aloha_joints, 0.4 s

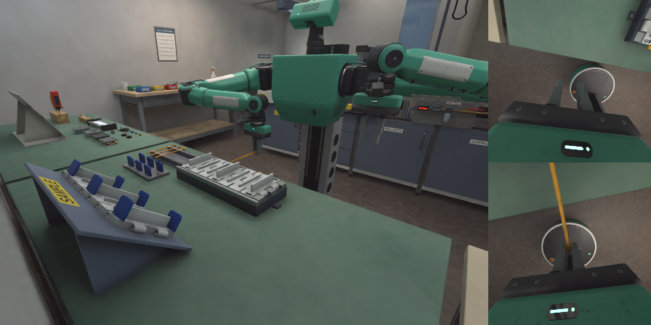R joints 79 31 -95 132 -104 89 -77, 359 -72 48, -1 0 -100, -1 -100 0, 10. L joints 94 80 -80 128 -81 100 50, 417 379 210, 0 0 -100, 1 -100 0, 26. Torso joints 601. Base. Camera 1154 556 409, -69 -61 -38, -66 75 0
[1.634, 1.393, -1.395, 2.233, -1.415, 1.745, 0.866, 0.24, 1.379, 0.537, -1.661, 2.312, -1.816, 1.546, -1.349, 0.09, 0.601, 0.000, 0.000, 0.000]

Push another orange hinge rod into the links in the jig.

[1.634, 1.391, -1.395, 2.235, -1.414, 1.745, 0.870, 0.24, 1.371, 0.285, -1.651, 2.145, -1.807, 1.557, -1.267, 0.00, 0.602, 0.000, 0.000, 0.000]
